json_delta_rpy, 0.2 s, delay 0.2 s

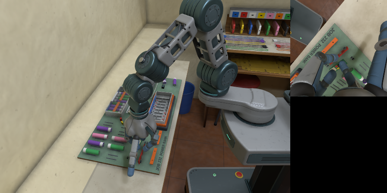R 504 138 57, 0 0 -100, 97 -24 0, 9, tips 0 -14 158, 126 0 136, 0 14 158, -20 0 125. Base. Camera 458 687 686, 4 -81 -59, -100 -2 -3

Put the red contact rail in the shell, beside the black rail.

{"arm": {"position": {"x": -0.1, "y": 0.4, "z": -15.3}}}
